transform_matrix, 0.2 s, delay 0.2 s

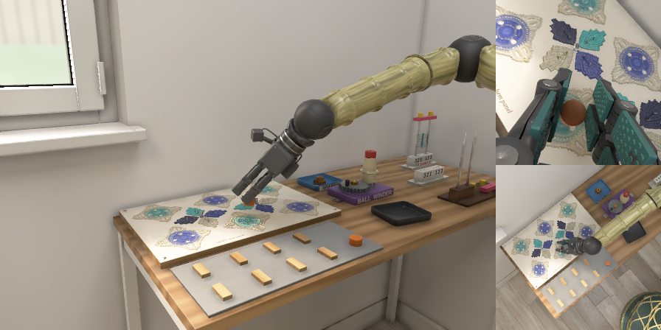R 833 -143 95, 63 17 -76, 26 -97 0, 27. Base. Camera 388 571 390, 51 -82 -27, -85 -53 0
matrix: 0.731 0.259 0.631 0.833 0.198 -0.966 0.167 -0.143 0.653 0.003 -0.757 0.095; gripper: 0.027
base: 0.000 0.000 0.000

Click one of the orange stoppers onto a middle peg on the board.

matrix: 0.746 0.164 0.646 0.915 0.126 -0.986 0.104 -0.110 0.654 0.004 -0.756 0.086; gripper: 0.015
